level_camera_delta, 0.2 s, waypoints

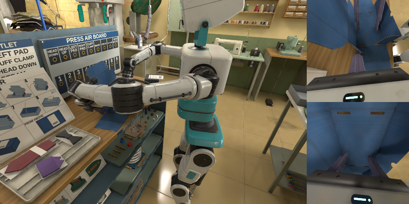R -180 506 870, -16 88 -44, 94 0 -34, 80. L -267 486 742, 10 79 60, 98 0 -18, 0. Base. Camera 525, 1 49 87, 100 -3 0

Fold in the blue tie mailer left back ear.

R500508500501500500499 L520490520500481499500 B500500500
